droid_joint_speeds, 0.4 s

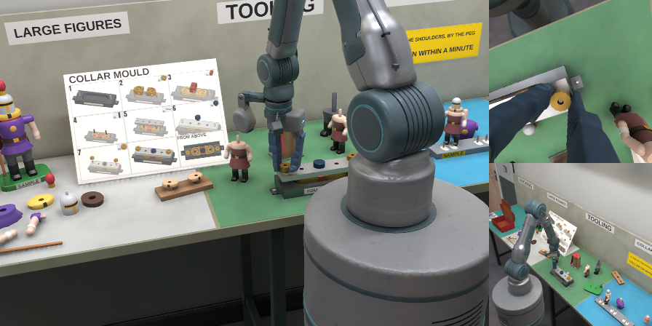R joints -2 28 133 0 19 51, 415 15 69, -1 0 -100, 76 65 0, 28. Torso joints 193. Base. Camera -647 600 691, 81 -37 -45, -44 -90 -5

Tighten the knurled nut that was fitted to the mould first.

[0.03, 0.00, 0.01, 0.03, -0.02, 0.46, 0.99, 0.000, 0.000, 0.000, 0.000]
